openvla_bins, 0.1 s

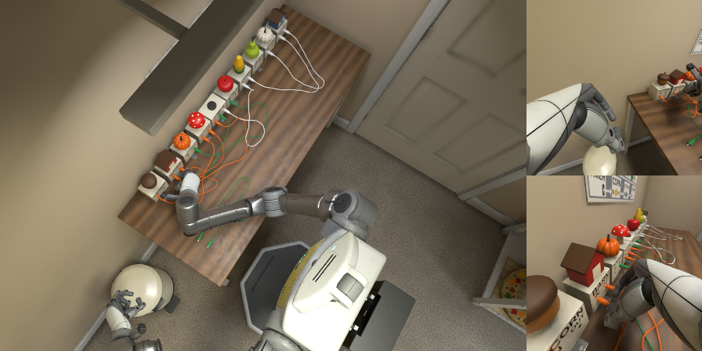R -332 20 1491, -52 3 86, 43 -86 29, 5, tips 17 36 122, 19 66 124, 6 47 79, -11 44 70. L -418 396 1227, 25 -19 95, 84 53 -11, 5, tips 17 -36 122, 18 -66 124, 7 -47 80, -11 -44 72. Base. Camera 1513, 6 -29 -96

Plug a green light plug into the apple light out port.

133 134 124 129 123 113 12 128 128 128 128 128 128 128 127 129 128 128 128 128 128 128 128 128 128 11 128 128 128 128 128 128 128 128 128 128 128 128 128 128 128
